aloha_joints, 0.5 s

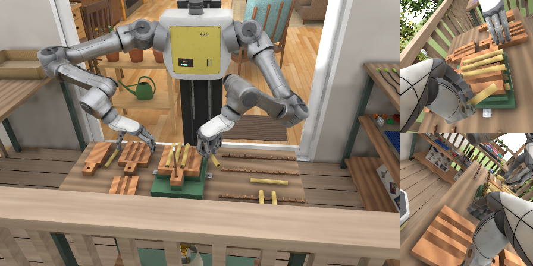R joints 53 71 -58 123 102 -53 -35, 522 -194 868, 0 4 -100, 2 100 4, 104, tips 8 -16 130, 25 118 132, 6 118 132, -11 119 128. L joints 44 33 -26 115 65 -90 0, 611 93 929, -2 -1 -100, -46 89 0, 8, tips 16 -37 134, 25 -62 135, 7 -61 135, -11 -46 62. Torso joints 670. Base. Camera 1417 153 1574, -81 -9 -57, -9 100 -3
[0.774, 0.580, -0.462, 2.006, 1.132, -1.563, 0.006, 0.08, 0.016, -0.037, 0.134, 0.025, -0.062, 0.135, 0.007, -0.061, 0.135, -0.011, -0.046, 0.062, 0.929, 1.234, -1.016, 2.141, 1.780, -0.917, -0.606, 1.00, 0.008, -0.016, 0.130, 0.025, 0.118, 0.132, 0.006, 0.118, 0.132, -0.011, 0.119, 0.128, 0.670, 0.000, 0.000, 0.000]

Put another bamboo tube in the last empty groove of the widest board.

[0.872, 0.506, -0.500, 1.902, 1.393, -1.595, -0.344, 0.00, 0.017, -0.046, 0.132, 0.025, -0.057, 0.134, 0.006, -0.057, 0.134, -0.011, -0.046, 0.062, 0.930, 1.235, -1.015, 2.142, 1.781, -0.917, -0.604, 1.00, 0.008, -0.016, 0.130, 0.025, 0.118, 0.131, 0.006, 0.119, 0.132, -0.012, 0.119, 0.128, 0.669, 0.000, 0.000, 0.000]
